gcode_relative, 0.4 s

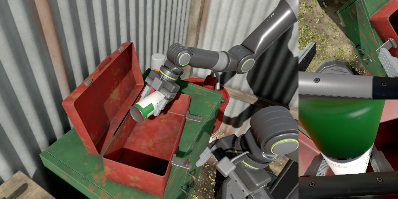R 713 -114 153, 50 17 -85, -56 81 -17, 65. L 634 239 198, 25 -13 -96, 25 -95 19, 110. Camera 857 474 670, -18 -76 -63, -98 22 2

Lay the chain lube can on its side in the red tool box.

T1 G91 G1 X0.5 Y0.5 Z-79.5 A0.0 B0.0 C0.0 S55.3
